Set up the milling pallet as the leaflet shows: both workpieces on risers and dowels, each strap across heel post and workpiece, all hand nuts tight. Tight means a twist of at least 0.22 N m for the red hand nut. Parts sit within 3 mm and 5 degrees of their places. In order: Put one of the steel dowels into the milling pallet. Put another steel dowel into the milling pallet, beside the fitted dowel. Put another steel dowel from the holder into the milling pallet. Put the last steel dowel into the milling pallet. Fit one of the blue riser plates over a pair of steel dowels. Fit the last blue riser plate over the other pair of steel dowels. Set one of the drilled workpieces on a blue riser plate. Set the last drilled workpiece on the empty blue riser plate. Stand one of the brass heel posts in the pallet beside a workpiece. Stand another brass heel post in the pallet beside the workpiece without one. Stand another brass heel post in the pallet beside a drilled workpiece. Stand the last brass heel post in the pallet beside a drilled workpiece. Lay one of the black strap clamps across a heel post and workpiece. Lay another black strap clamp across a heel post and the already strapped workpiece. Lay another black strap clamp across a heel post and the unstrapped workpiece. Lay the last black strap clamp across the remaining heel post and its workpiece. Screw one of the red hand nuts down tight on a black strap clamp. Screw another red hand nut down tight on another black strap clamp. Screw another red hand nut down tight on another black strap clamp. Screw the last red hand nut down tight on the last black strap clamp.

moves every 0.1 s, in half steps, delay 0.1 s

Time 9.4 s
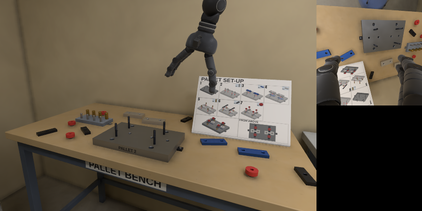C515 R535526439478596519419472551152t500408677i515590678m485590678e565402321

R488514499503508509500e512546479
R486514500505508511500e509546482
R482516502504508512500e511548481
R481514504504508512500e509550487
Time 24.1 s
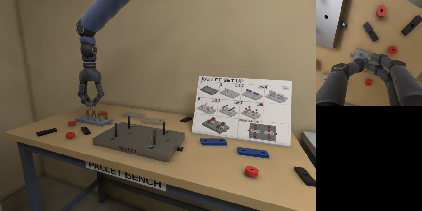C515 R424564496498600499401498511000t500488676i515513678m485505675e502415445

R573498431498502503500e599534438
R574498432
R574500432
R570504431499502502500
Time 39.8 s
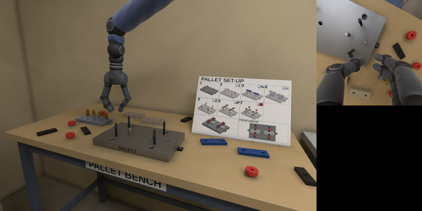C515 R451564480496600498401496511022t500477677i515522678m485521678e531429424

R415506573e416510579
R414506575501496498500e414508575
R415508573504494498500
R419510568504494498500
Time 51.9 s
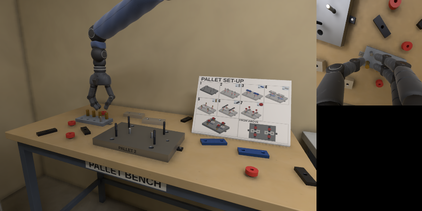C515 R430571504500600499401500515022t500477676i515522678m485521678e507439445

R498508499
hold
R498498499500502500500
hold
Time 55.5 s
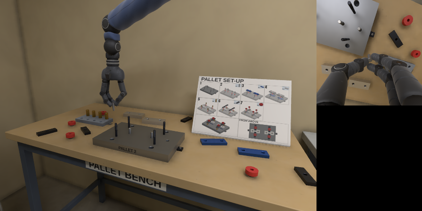C515 R455560485498600500402498517000t500488676i515513678m485504675e535431420

R581490436e568496416
R578492437497502501500
R577492438
R580494438499502502500
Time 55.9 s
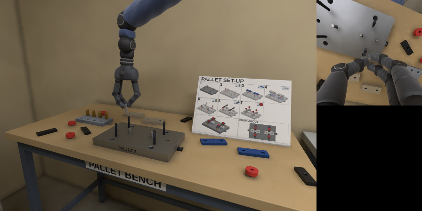C515 R472559471496600499402496518000t500488676i515513678m485504675e549431402

R581496436499502502500e554504404
R581498436i500490496e548502407
R578500437497502501500
R578504437
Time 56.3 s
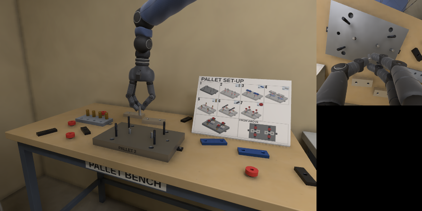C515 R490558458495600499402495519000t500488676i515513678m485504675e559432381

R577510438499502502500
R576518440
R572530442499502502500e525516416
R562542450
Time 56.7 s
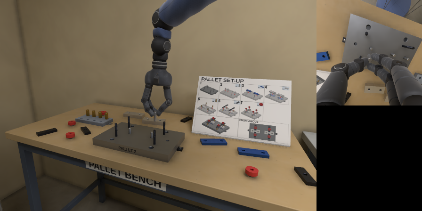C515 R506562445493600498402494521000t500488676i515513678m485504675e566435361

R543548464
R526546479500502500500
R511534491
R502522494500500500500
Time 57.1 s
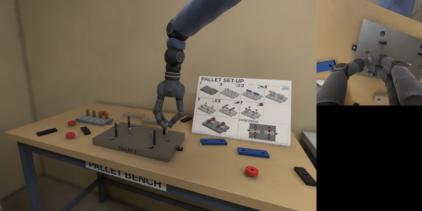C515 R515572438492600497403493522000t500488676i515513678m485504675e568439356

R498508496
hold
hold
R498498499
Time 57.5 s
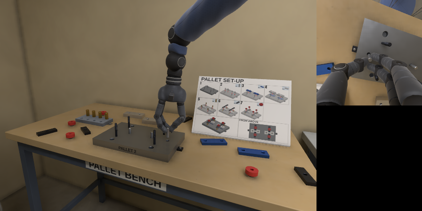C515 R515574438492600497403493522000t500488676i515513678m485504675e568439356

hold
R498502499
R498506499
R498508499
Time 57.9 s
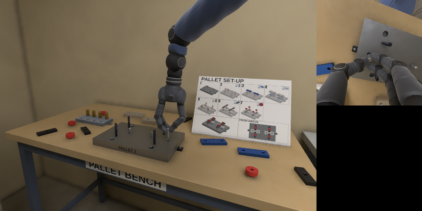C515 R516575438492600497403493522000t500488676i515513678m485504675e567440357

R498508499
R497508498t500504498i500489495
R497508498
R497508498
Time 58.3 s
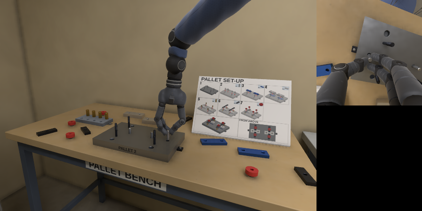C515 R516578438492600497403493522000t500488676i515513678m485504675e567440357

R498508499
R498508499
R497508498
R497508498
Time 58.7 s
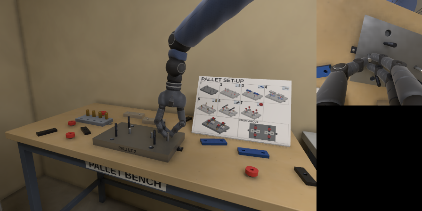C515 R516580438493600497403493521000t500487676i515512677m485504675e567441358

R498508499
R498508499e499498504
R498506496
R498496499
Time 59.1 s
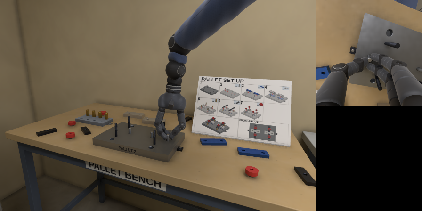C515 R516582438493600497403493521000t500487675i515512677m485504675e567441359

hold
hold
hold
hold
hold
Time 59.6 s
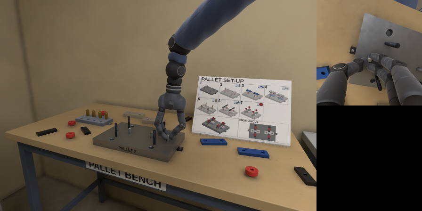C515 R516582438493600497403493522000t500487676i515512677m485504675e567441359

Rt500504499i500492497
R497500498t500502500i500497499
R497498498t500499500i500501500m500501500
R498494499t500498500i500502500m500502500
R499484497t500497500i500503500m500504500
R499472497t500500499i500499499m500501500
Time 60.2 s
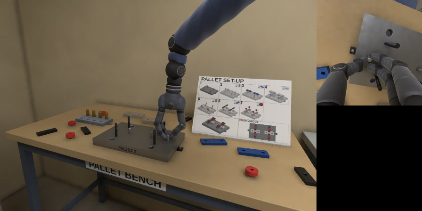C515 R516582438493600497403493522002t500485676i515515678m485505675e567441359

R505452496t500498500i500502500m500503501
R515438496t500488500i500511500m500516501
R545444489t500479501i500520501m500523502
R579462483499502497500t500473501i500525501m500530502
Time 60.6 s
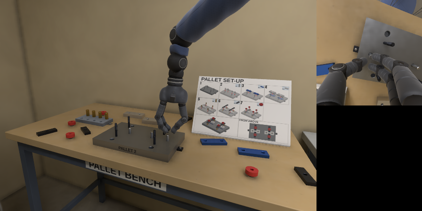C515 R518572438492600498403493521017t500478676i515520677m485514676e569439351

R597480480t500472500i500528500m500528502
R601492481499502497500t500472500i500529500m500532501
R601500481501502496500t500473500i500529500m500532500
R600504480t500480500i500522500m500526500
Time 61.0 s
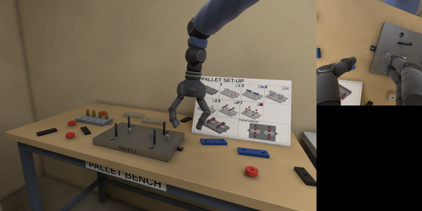C515 R539569434493600498403494523086t500444677i515554678m485551679e570440339

R600504480501500496500m500515499
R600504480501502496500t500495499
R600504480t500498500
R601504478502502497500
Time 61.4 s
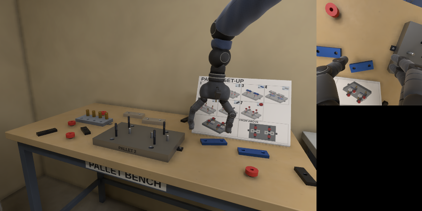C515 R561571430495600498403496524120t500429677i515571678m485571678e570441331

R600504480502502494500e501500484
R600508480e503496495
R593514483
R586522483501502496500
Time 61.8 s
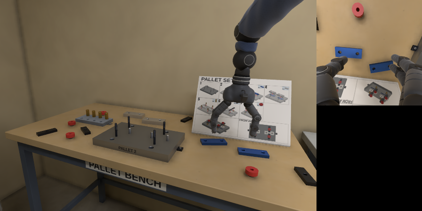C515 R583573425497600499403497525121t500427677i515571678m485571678e571441329

R567530487502502494500
R545534489
R521528494
R505520496
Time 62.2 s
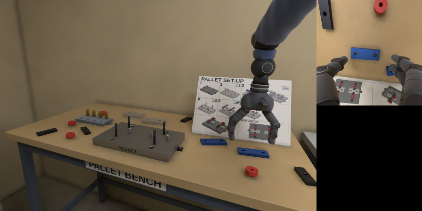C515 R597580423499600499403499525121t500427677i515571678m485571678e570442331

R498508499
hold
hold
R499510494501504498500
